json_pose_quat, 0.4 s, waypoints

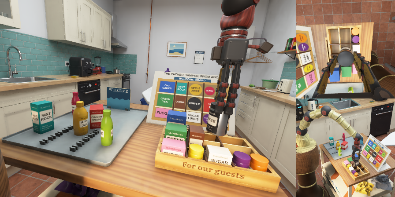R 492 -482 191, 0 0 -100, -100 -2 0, 56. Base. Camera 39 -360 288, 95 22 -22, 24 -97 7
{"arm": {"position": [0.492, -0.482, 0.191], "rotation": [0.001, 0.713, -0.701, 0.001], "gripper": 0.056}, "base": [0.000, 0.000, 0.000]}

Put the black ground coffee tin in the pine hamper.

{"arm": {"position": [0.493, -0.482, 0.143], "rotation": [-0.001, 0.716, -0.699, -0.002], "gripper": 0.051}}
